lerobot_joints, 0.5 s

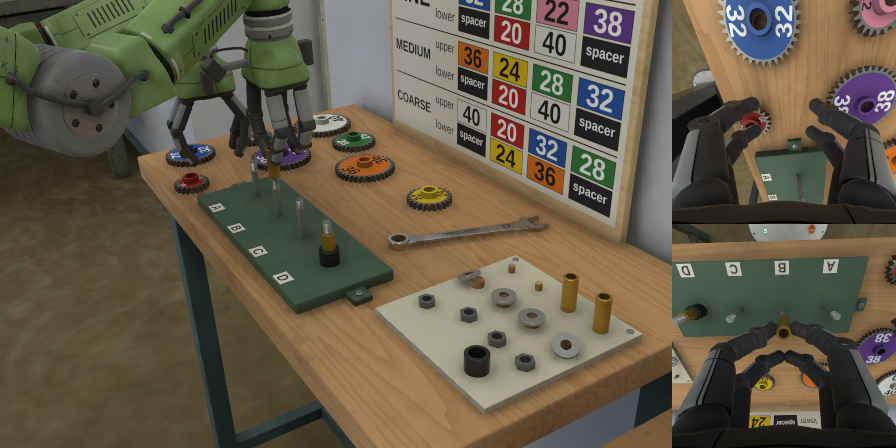R joints -25 -18 62 70 118 150 53, 435 -35 111, 2 1 -100, 0 100 1, 11, tips 19 -13 146, 18 14 146, -18 7 144, -18 -7 144. L joints -2 -31 58 80 130 135 -56, 406 184 46, 0 0 -100, 99 -14 0, 55, tips 18 35 147, 18 -36 147, -18 -36 147, -18 36 147. Torso joints 788. Base. Camera 92 -864 466, 39 79 -47, 88 -47 -7
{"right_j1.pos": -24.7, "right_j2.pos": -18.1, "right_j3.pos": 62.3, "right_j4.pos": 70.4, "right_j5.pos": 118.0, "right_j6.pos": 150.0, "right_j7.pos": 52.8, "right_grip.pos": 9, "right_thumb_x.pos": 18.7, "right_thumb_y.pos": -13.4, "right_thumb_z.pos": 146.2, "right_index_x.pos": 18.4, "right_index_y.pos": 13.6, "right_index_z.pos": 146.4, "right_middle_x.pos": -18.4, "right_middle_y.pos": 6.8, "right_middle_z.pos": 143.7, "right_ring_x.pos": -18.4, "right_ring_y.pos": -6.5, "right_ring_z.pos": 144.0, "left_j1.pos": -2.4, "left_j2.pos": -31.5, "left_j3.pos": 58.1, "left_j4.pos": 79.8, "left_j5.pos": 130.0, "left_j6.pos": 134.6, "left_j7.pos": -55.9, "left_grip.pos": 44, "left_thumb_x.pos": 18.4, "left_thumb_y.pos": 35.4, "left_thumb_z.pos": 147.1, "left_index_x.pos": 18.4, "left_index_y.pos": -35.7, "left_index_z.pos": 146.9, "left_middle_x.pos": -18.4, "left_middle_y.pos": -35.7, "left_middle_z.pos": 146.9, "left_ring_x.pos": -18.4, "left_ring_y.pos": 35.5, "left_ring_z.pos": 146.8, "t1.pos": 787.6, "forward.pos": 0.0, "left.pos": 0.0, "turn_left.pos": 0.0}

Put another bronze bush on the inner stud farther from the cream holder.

{"right_j1.pos": -24.8, "right_j2.pos": -16.1, "right_j3.pos": 53.8, "right_j4.pos": 74.3, "right_j5.pos": 123.5, "right_j6.pos": 142.9, "right_j7.pos": 58.4, "right_grip.pos": 0, "right_thumb_x.pos": 18.7, "right_thumb_y.pos": -7.1, "right_thumb_z.pos": 143.6, "right_index_x.pos": 18.4, "right_index_y.pos": 3.7, "right_index_z.pos": 142.6, "right_middle_x.pos": -18.4, "right_middle_y.pos": 4.7, "right_middle_z.pos": 142.6, "right_ring_x.pos": -18.4, "right_ring_y.pos": -4.3, "right_ring_z.pos": 142.8, "left_j1.pos": -6.9, "left_j2.pos": -41.0, "left_j3.pos": 58.7, "left_j4.pos": 89.0, "left_j5.pos": 128.9, "left_j6.pos": 135.7, "left_j7.pos": -51.8, "left_grip.pos": 44, "left_thumb_x.pos": 18.4, "left_thumb_y.pos": 35.3, "left_thumb_z.pos": 147.2, "left_index_x.pos": 18.4, "left_index_y.pos": -36.1, "left_index_z.pos": 146.9, "left_middle_x.pos": -18.4, "left_middle_y.pos": -36.0, "left_middle_z.pos": 146.9, "left_ring_x.pos": -18.4, "left_ring_y.pos": 35.9, "left_ring_z.pos": 146.9, "t1.pos": 787.6, "forward.pos": -0.1, "left.pos": 0.0, "turn_left.pos": 0.0}
